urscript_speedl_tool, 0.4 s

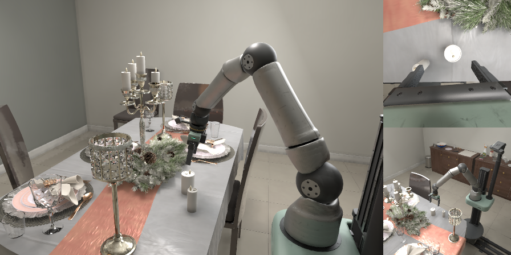R 11 489 1089, -16 99 3, 20 0 98, 110. Base. Camera 680, 1 31 95, 100 -2 0

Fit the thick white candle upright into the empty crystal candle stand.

speedl(in_tool([-0.001, 0.040, 0.119, 0.00, 0.00, 0.00]), a=5)
rq_move(0)
set_base([0.000, 0.000, 0.000])
